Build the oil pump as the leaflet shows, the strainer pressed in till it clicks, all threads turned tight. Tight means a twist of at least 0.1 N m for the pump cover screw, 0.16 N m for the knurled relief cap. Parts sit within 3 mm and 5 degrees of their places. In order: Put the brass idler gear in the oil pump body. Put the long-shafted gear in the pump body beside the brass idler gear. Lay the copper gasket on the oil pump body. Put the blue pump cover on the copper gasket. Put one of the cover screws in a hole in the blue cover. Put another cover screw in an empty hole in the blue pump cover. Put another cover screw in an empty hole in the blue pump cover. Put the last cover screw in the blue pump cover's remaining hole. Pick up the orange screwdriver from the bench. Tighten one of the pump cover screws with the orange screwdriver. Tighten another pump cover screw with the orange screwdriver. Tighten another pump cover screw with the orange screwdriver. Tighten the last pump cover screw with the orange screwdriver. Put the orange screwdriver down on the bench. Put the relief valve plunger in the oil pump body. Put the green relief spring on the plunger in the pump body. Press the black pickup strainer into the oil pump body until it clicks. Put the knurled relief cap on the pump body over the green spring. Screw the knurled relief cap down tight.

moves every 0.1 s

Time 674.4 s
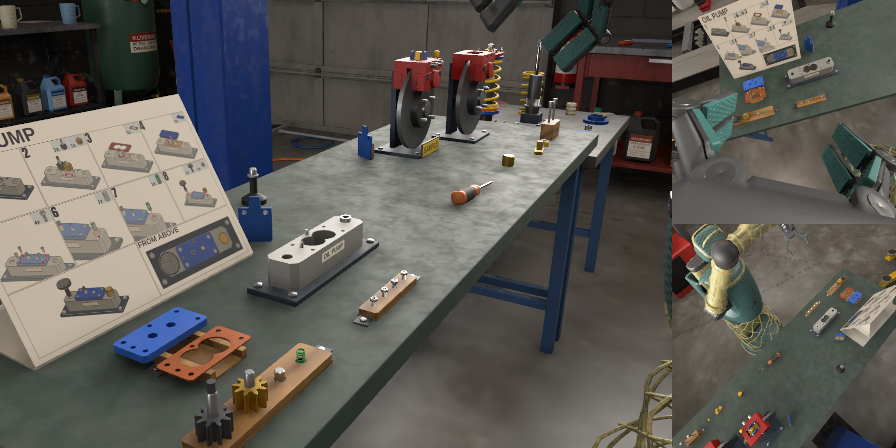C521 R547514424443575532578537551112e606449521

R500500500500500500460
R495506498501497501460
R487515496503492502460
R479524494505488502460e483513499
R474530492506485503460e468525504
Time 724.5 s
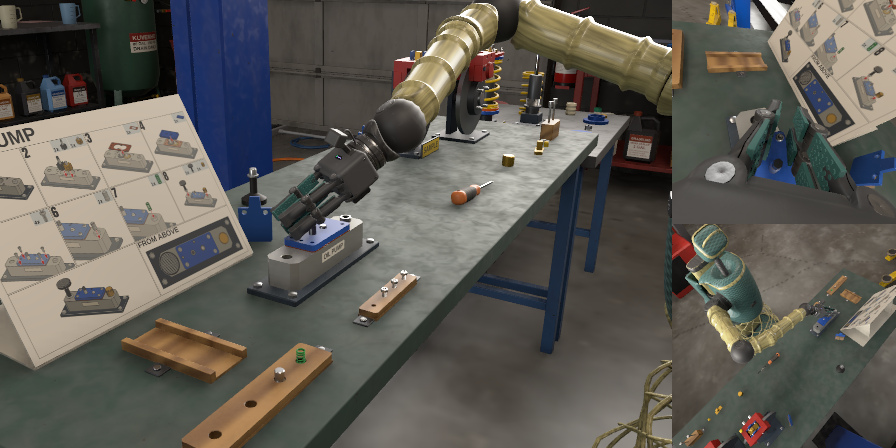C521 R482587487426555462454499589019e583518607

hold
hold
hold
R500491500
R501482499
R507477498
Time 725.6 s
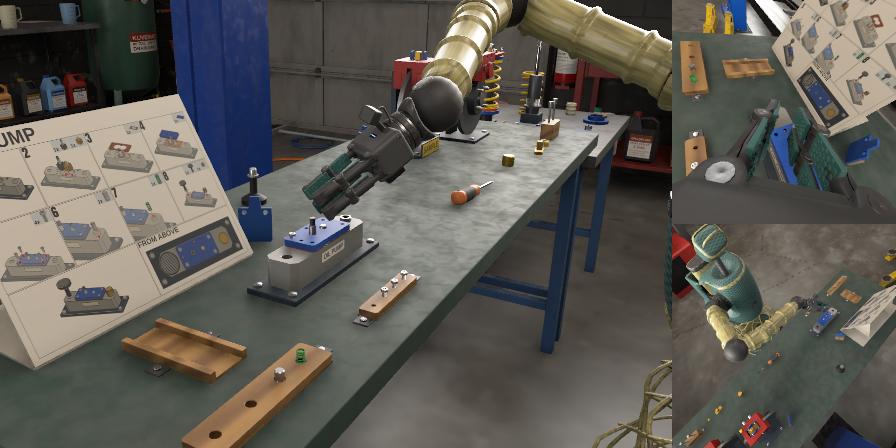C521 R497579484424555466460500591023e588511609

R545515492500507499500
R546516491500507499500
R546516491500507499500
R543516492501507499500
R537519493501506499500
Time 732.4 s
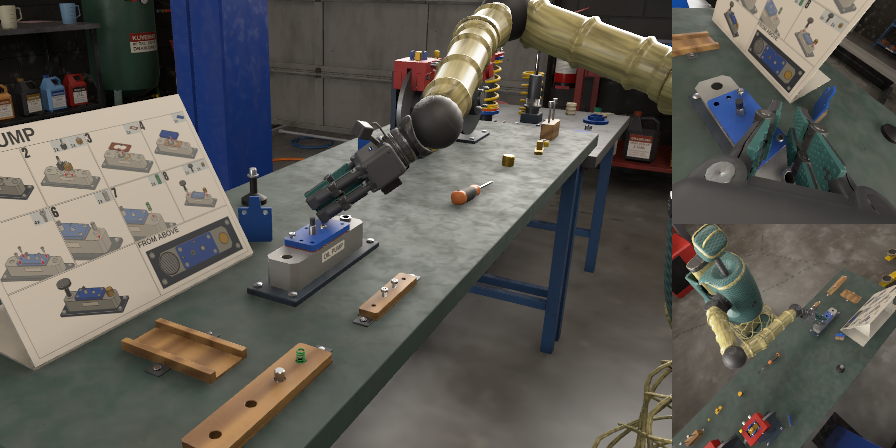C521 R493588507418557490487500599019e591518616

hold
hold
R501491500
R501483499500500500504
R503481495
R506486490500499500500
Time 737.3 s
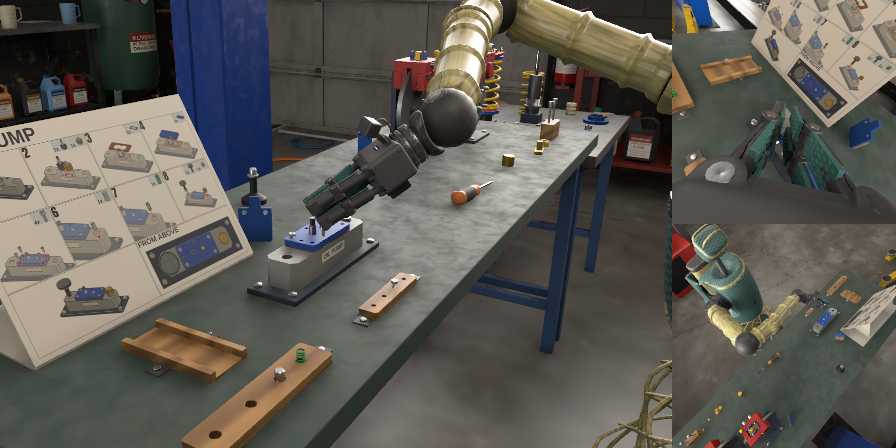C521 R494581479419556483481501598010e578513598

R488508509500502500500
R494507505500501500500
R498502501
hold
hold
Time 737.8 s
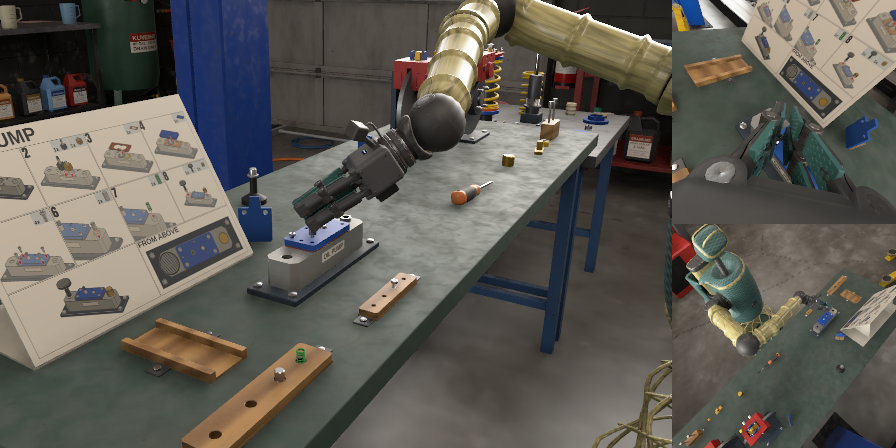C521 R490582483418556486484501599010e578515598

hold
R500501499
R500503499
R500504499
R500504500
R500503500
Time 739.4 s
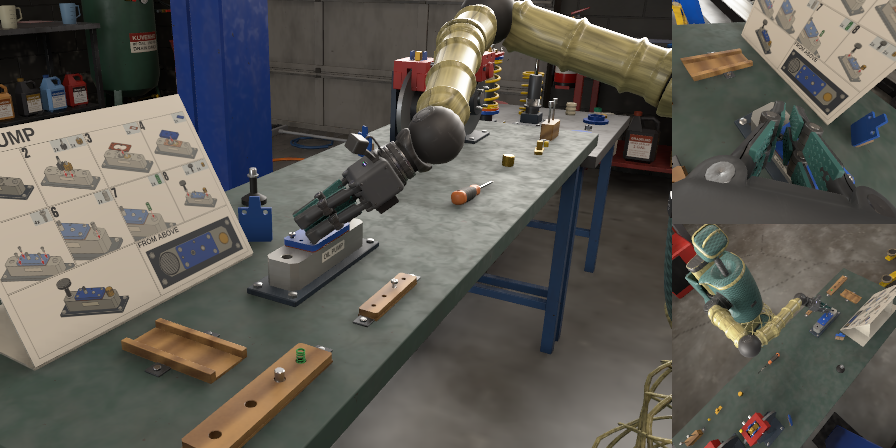C521 R490587482418556486484501599010e576519598

hold
hold
R500500500501500500510
hold
R500500499500500500500
hold
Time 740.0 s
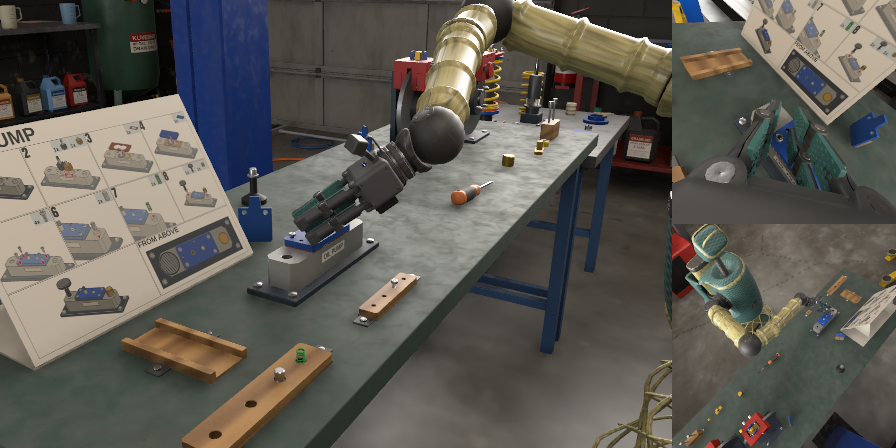C521 R490587482418556487484500599020e576518598

hold
R500500500
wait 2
R501490500
R502482499500500500503
R507481498
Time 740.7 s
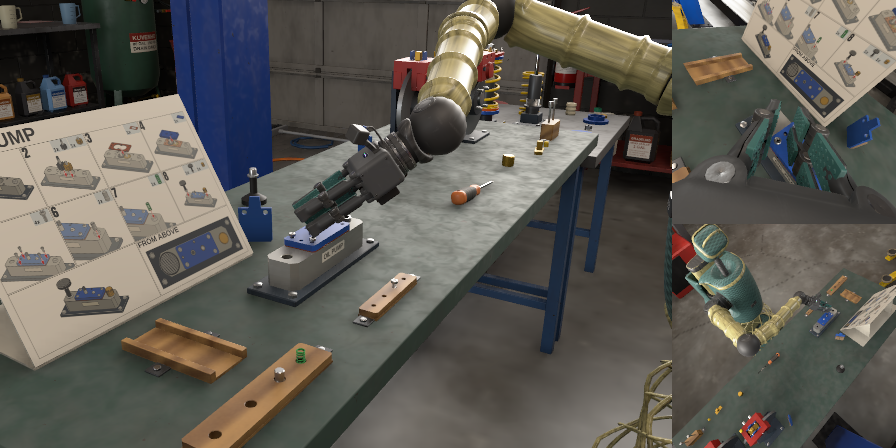C521 R491583482418556487484501599023e577516598

R513488496500499500500
R522499493500498500500
R531510490500497499500
R539518487500495499500
R545522486500494499500
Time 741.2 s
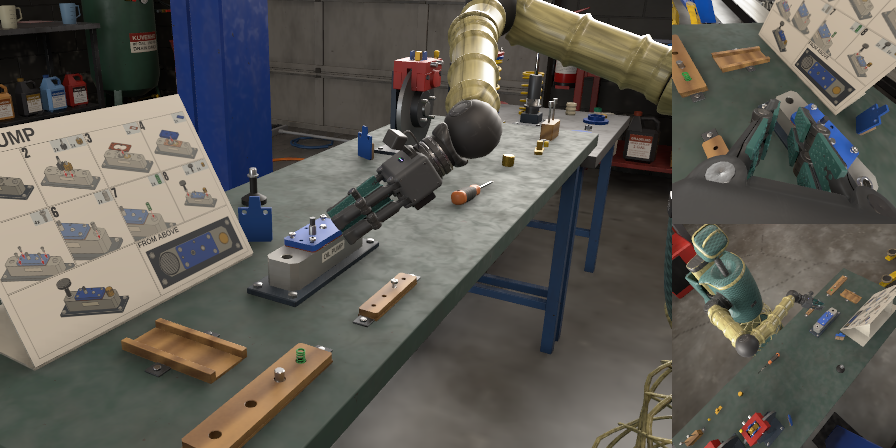C521 R504585478419556483479501598023e578515599

R547523486500494499500
R543521487501495499500
R533517489501496500500
R523512492500497500500
R512506496
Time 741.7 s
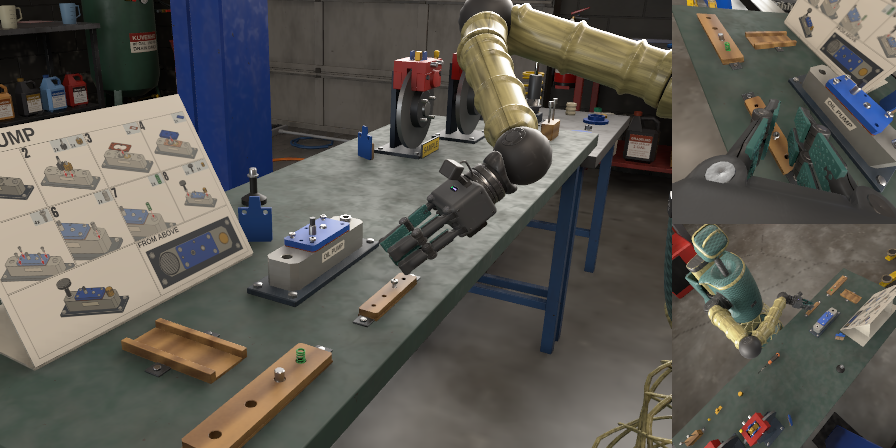C521 R524594472421557476471500596023e576521599

hold
hold
hold
R496506499
R493511498500500499500
R491513497
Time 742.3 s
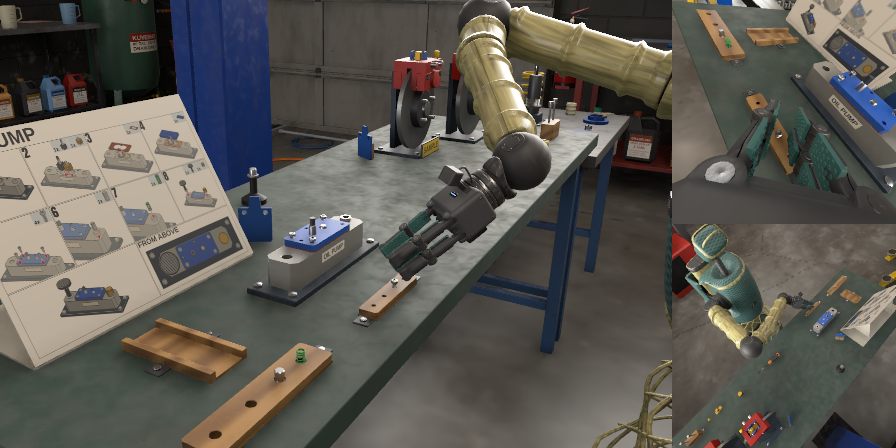C521 R524597472422557476471500596023e575523598

R493510497
R496505499
hold
R500500500
R500500500500500500477
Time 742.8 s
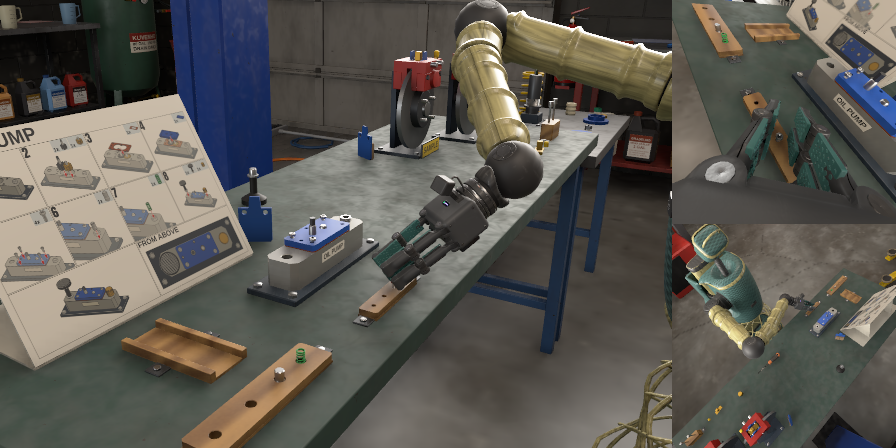C521 R521600471422558476471501596023e574525597

hold
hold
hold
hold
hold
R500496499
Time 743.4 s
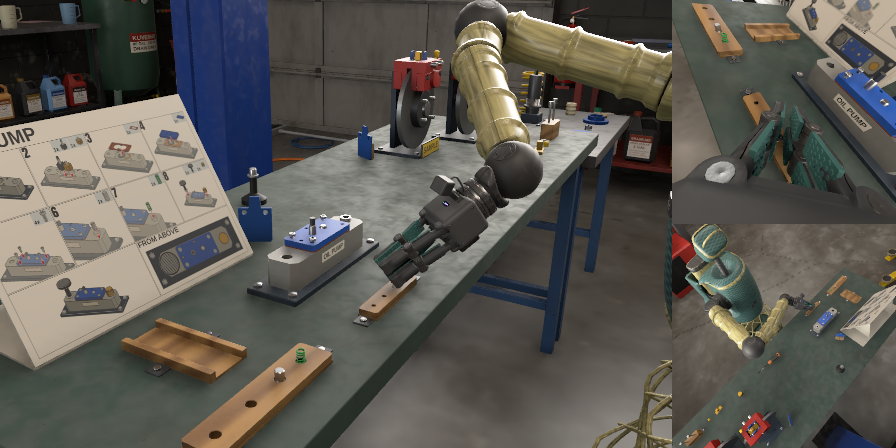C521 R521600471422558476471501596010e574525597

R500492499
R500491500
R500490501
R497487506
R493483512500501500500
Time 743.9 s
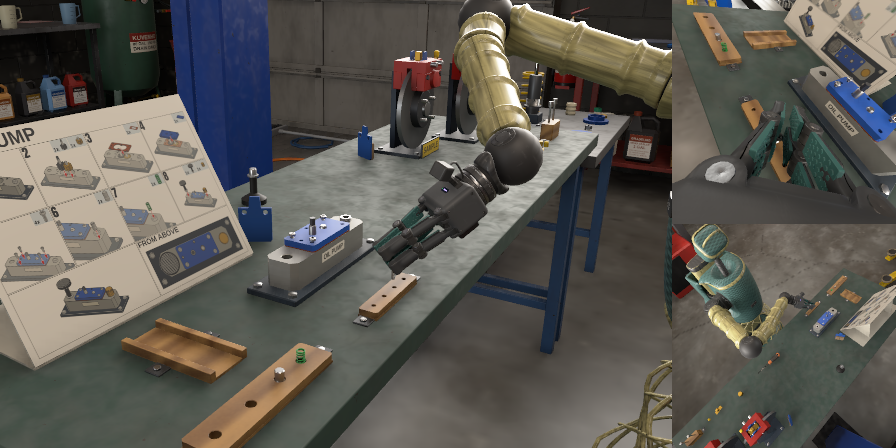C521 R520594473422558476471501596010e576521598

R487482521500502500500
R482482529500504500500
R479482535500505500500
R478481537500505500500
R478481536500506500500
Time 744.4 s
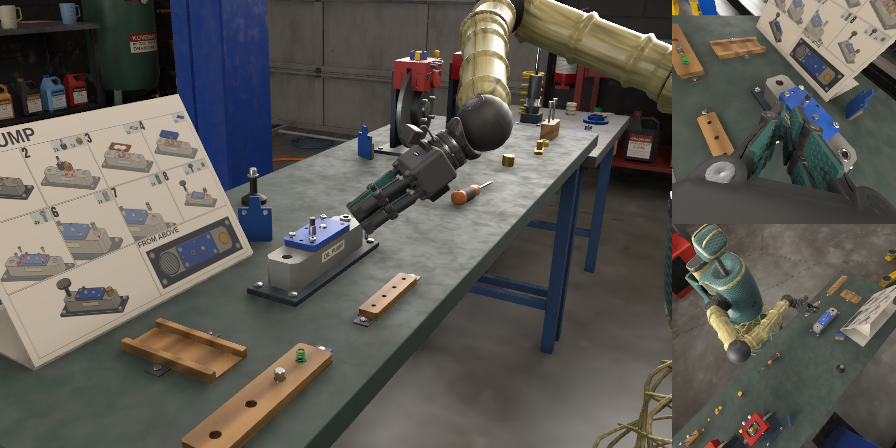C521 R510584490420558482479501598010e586514609

R480484533501505500500
R483489528501504500500
R487494521500503500500
R491503515500502500500
R493508510
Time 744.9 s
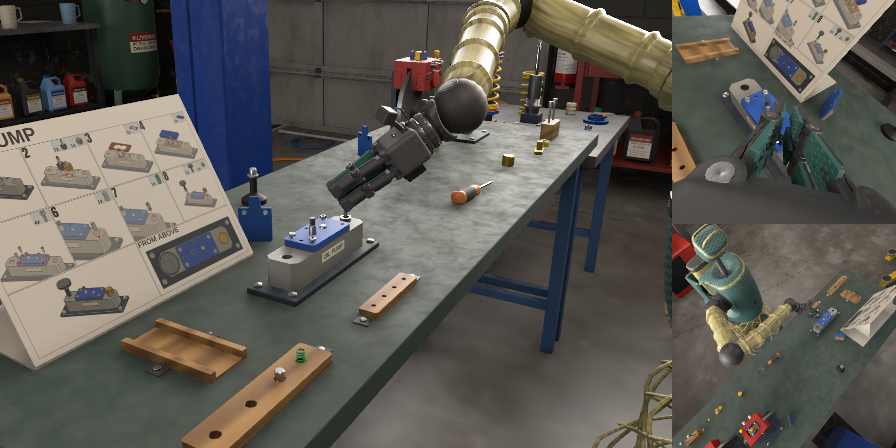C521 R503581501420558487484500599010e592512615

R497507506
R499502502
hold
hold
hold
R501501499
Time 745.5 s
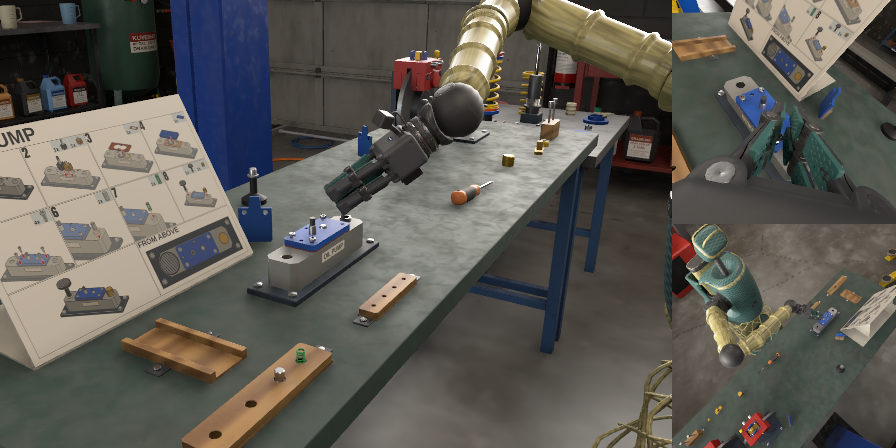C521 R502583503420558487484500599010e593513616

R501503499
R500504500
R499504500
R500503500
R500503499
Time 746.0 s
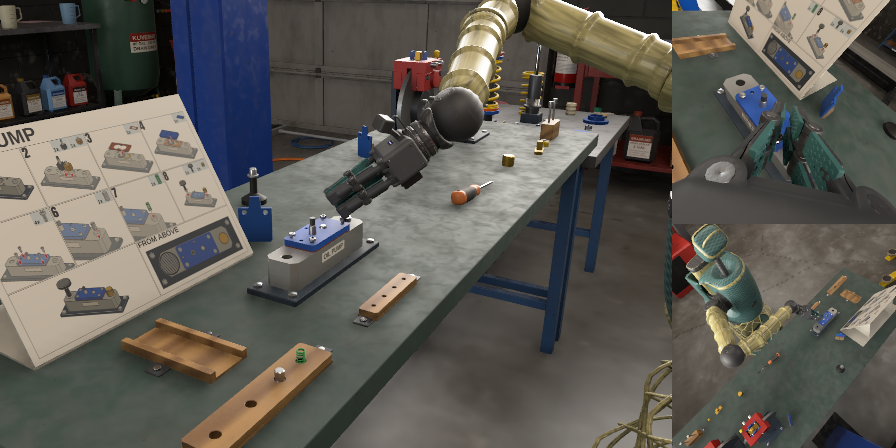C521 R502584502419558487484500599010e592514616

R500503500
R500503500
R501503500
R501503499
R500503500
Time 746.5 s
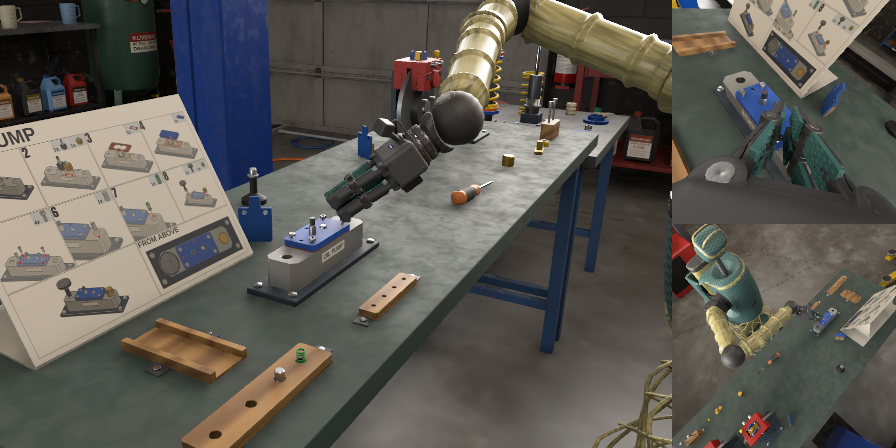C521 R502586502419558487484500599010e591516616

R500503500
R500503500
R500503500
hold
hold
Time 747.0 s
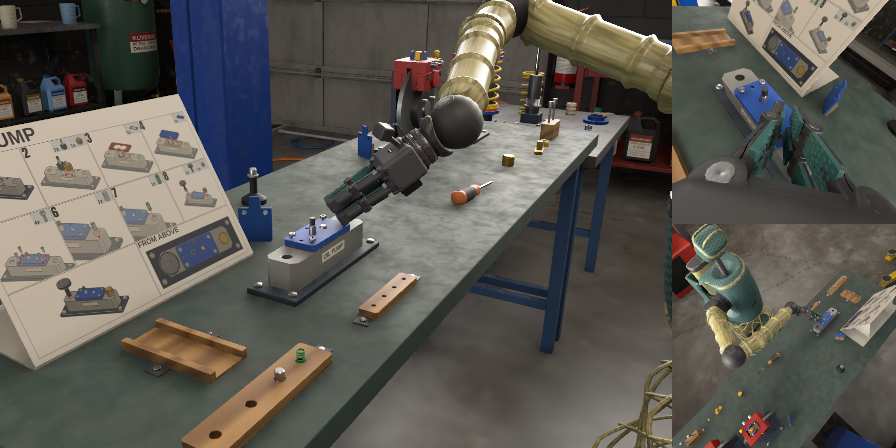C521 R502588503419558487484500599010e591517616

hold
R500500499500500500510
R500500499500500500509
hold
hold
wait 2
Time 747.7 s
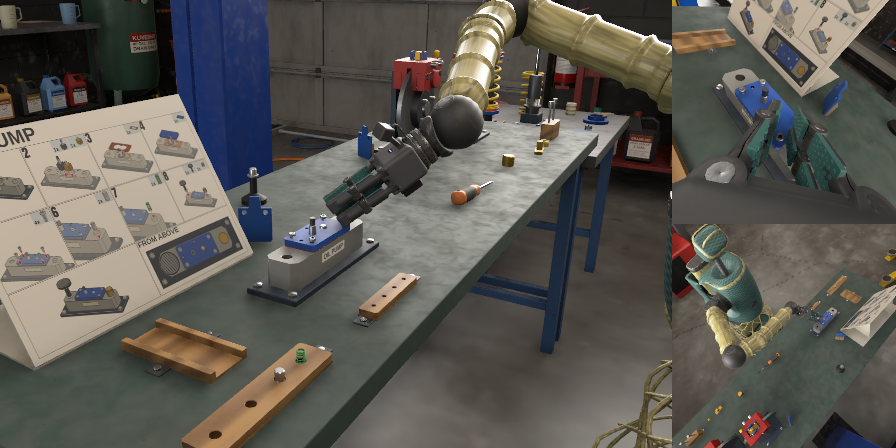C521 R502587502419558487484500599019e591517616

R500491500
R501482501500500500536
R505480505
R509485510501499498500
R514492517504497494500
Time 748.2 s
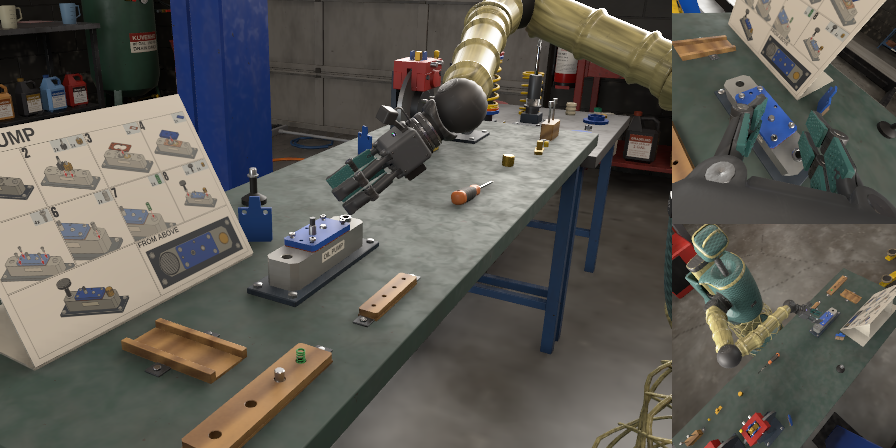C521 R504581505420559487484500599055e595511618

R519499522506495490500
R523504526507493488500
R526506529508492486500
R526506530509492485500
R526505530509492485500
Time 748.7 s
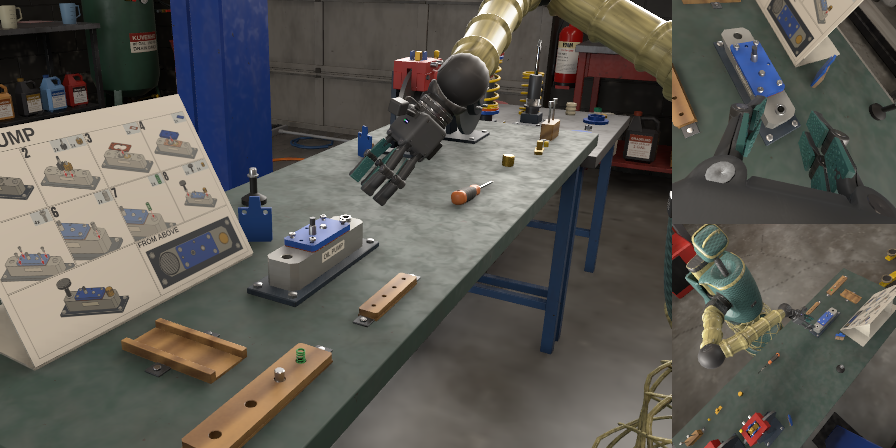C521 R516583519436576488471491595055e610499624

R526506530509492485500e525488511
R526507531509493485500
R526507531509493485500
R526506530509492485500
R527506530509492485500
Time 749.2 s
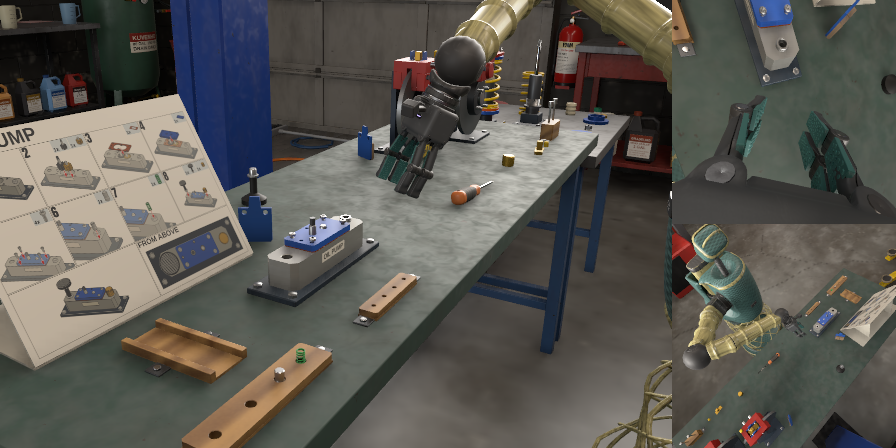C521 R530586535460591494454486588055e622494629

R527507531509492485500
R526507530509492485500
R526507530509492485500
R526506531510492485500
R527506531510492485500e507501504
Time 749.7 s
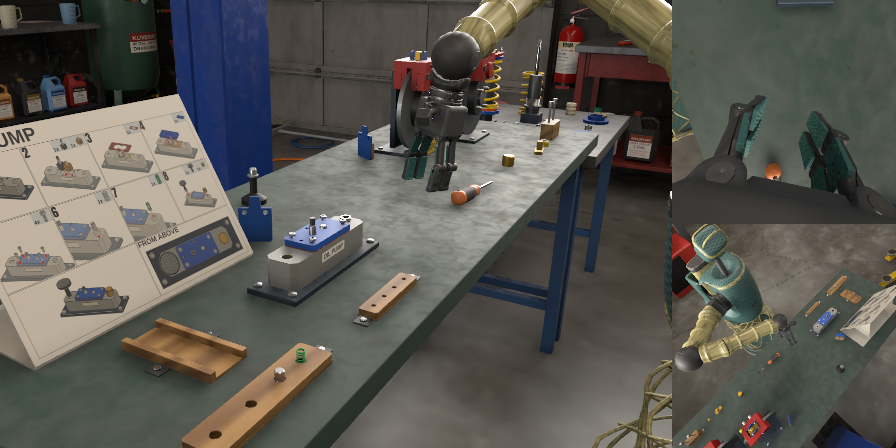C521 R544589552485599505438487577055e630493633

R527506531510493485500
R527507531509493485500
R526506531509492485500
R526506531510492485500
R526506530510492485500
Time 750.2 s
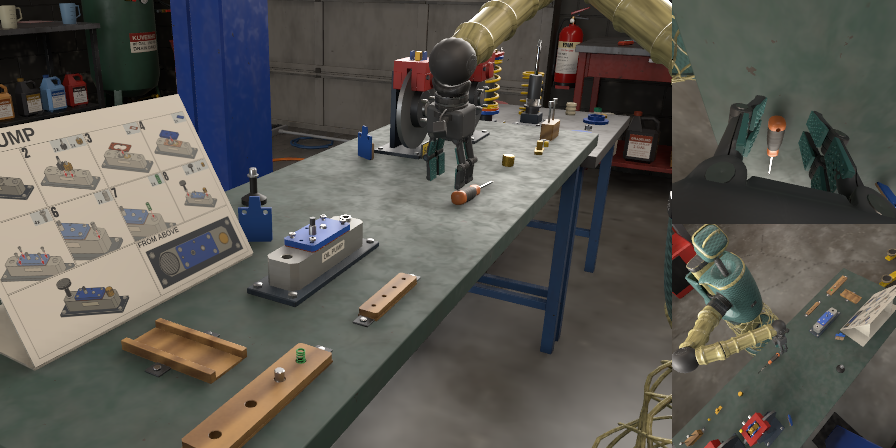C521 R557592567507598519426492567055e634493635

R526505529510492486500
R521504525508494488500
R515503519506496491500
R508502510504497495500
hold
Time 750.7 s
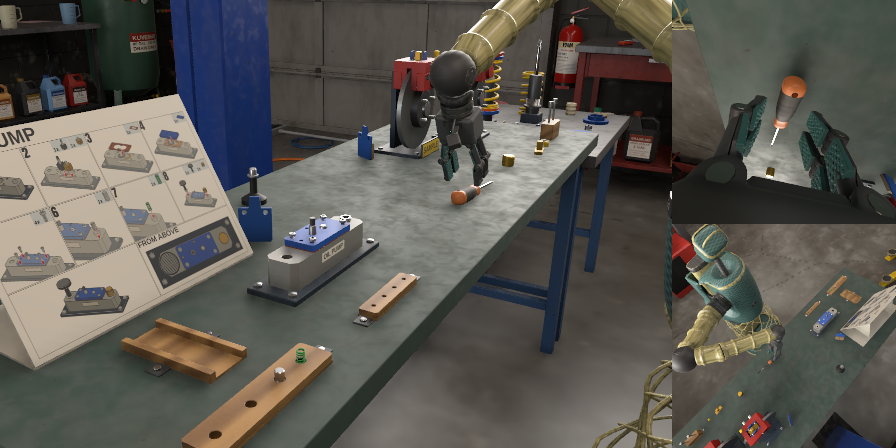C521 R568595580523591533418500557055e635493635

hold
hold
hold
hold
R500507500e496506502
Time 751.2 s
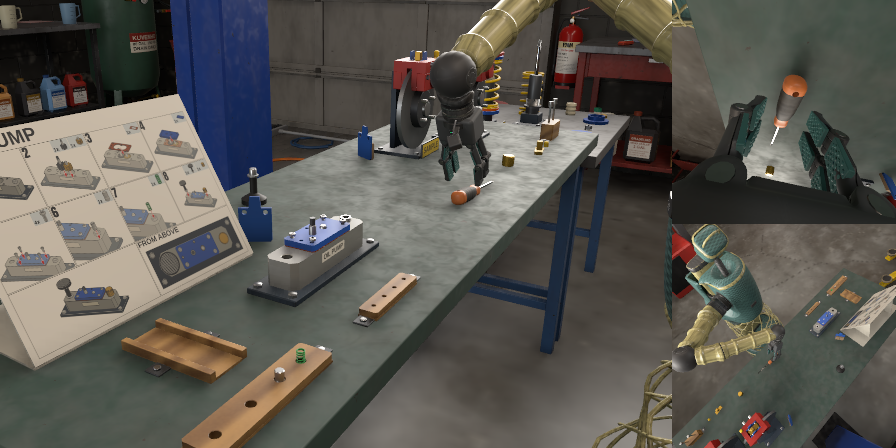C521 R568595580523591534418500557055e635492635

R500515501500500499500e493509502
R500519501e491509501
R499517500e492508500
R500515499e493507500
R500513499e494507500
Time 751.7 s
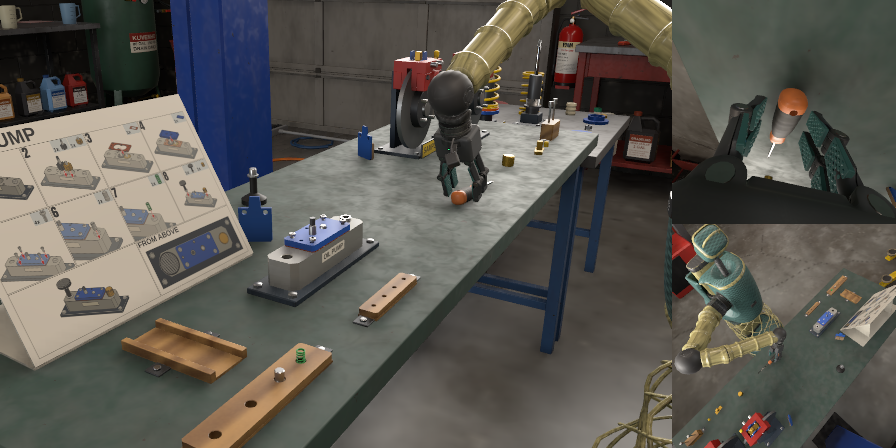C521 R568603580524591534418501557055e631497635

R500508500
hold
hold
R500499499501500500469
hold
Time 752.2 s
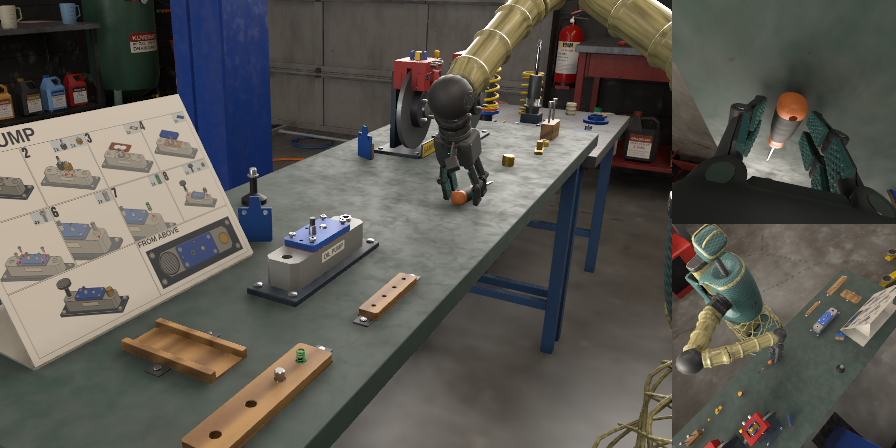C521 R568605580524591535418500557052e630498635

R500500499500500500500
R500500500
R500500500
hold
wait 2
R500491499
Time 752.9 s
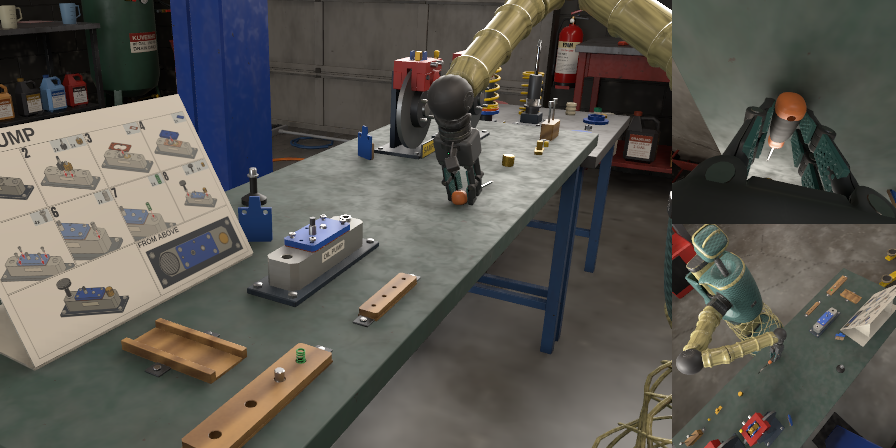C521 R568605580524591535418500557033e630498635

R499481498
R494473493499501501500
R489471487498502503500
R484473480496503508500
R481475477494505512500
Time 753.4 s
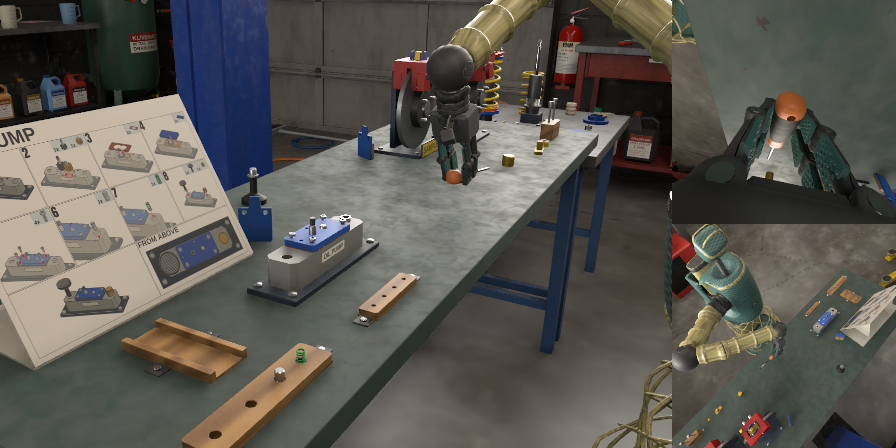C521 R562591574518594530420496560033e633492633

R481479477492506514500
R481483478491507516500e513502508
R482484478491507516500
R483484479491507516500
R482484478491507516500
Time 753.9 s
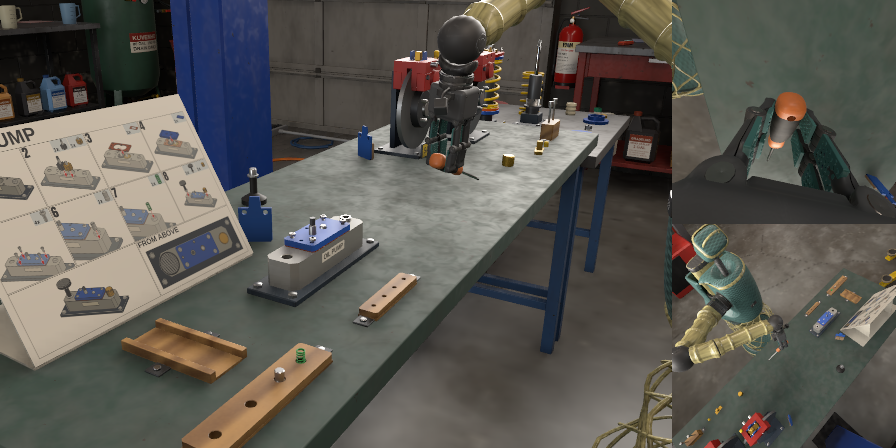C521 R553582562493599513431485571033e638491635

R482484478490507516500
R482485479490506516500
R482485479491506516500
R482484478491507516500
R482484478491507516500
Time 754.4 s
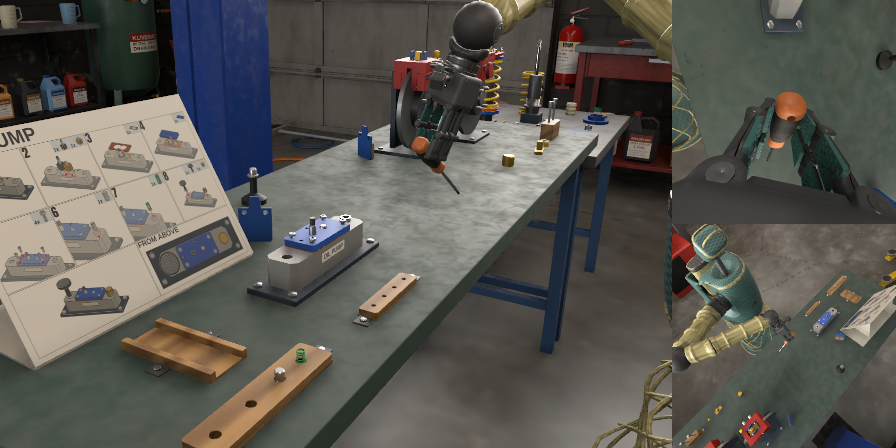C521 R543574550466594499446481582033e642491637

R483484479491506516500e503503503
R483483479491506516500e501504502
R482484479491507516500
R482484478491507516500
R482484478491506516500
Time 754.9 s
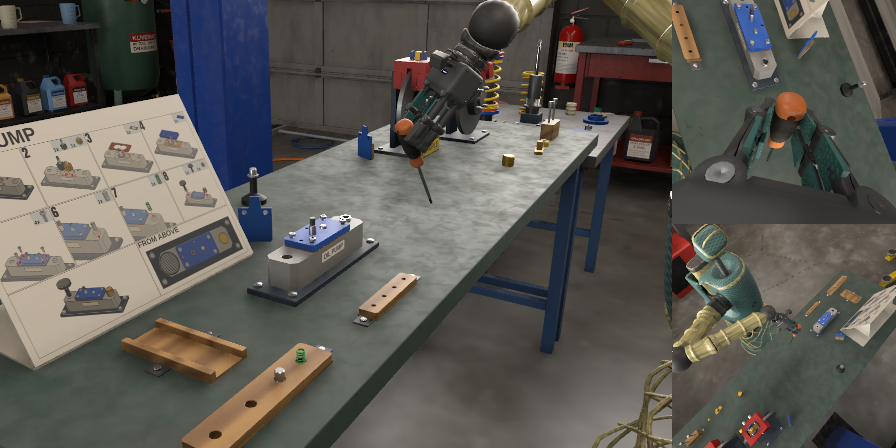C521 R534565539440579491462481590033e641491636

R483484479491506516500
R483484479491507516500
R483484478491507516500
R482484478491507516500e479515501
R482484479491506516500
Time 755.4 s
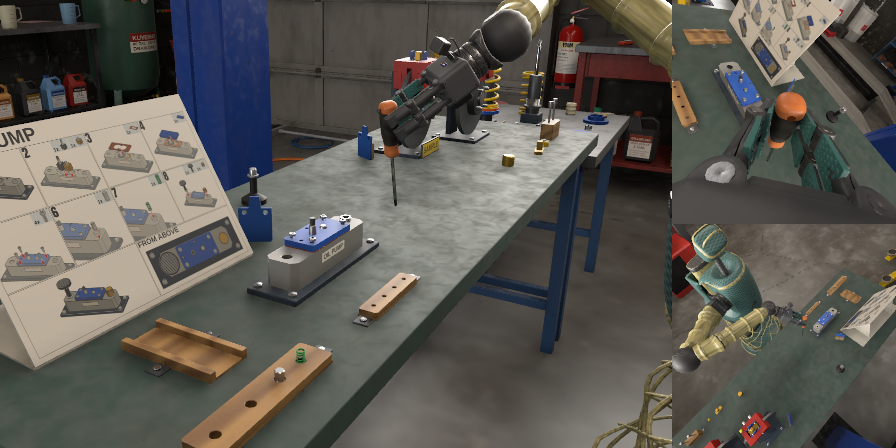C521 R525556528419557488478489597033e633494635

R483484479491506516500
R483484479491506516500
R484487480492506515500
R485492483493506513500
R488500485495504509500
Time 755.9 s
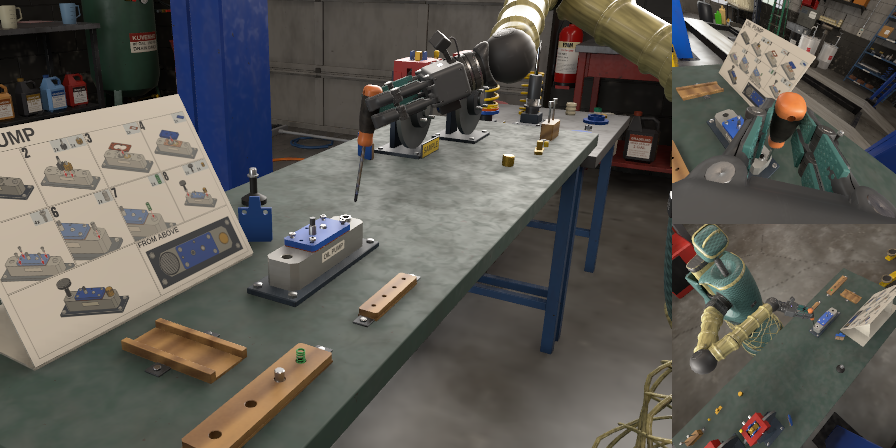C521 R516550518406533491490499600033e618503631

R491506488498502505500
R495506494
hold
R501500500
hold
